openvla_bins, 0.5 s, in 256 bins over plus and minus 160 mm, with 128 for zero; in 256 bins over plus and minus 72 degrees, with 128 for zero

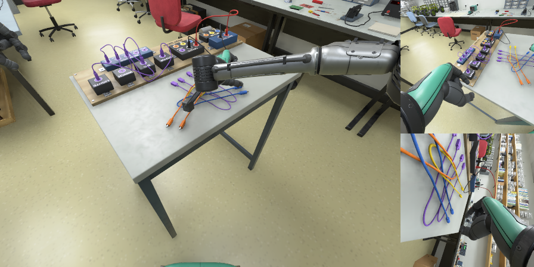R 114 -170 566, 76 12 64, -35 -75 56, 13, tips 15 27 124, 15 66 126, 6 43 74, -10 40 66, -22 39 60. L -384 -157 376, 46 57 68, -1 77 -63, 13, tips 15 -27 124, 15 -66 125, 6 -43 74, -10 -40 66, -21 -39 59. Base. Head 0 40. Camera 401, 0 -64 -77

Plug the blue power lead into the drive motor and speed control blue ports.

134 141 152 128 128 128 34 128 128 128 128 128 128 128 128 128 128 128 128 128 128 128 128 128 128 128 128 128 34 128 128 128 128 128 128 128 128 128 128 128 128 128 128 128 128 128 128 128 128
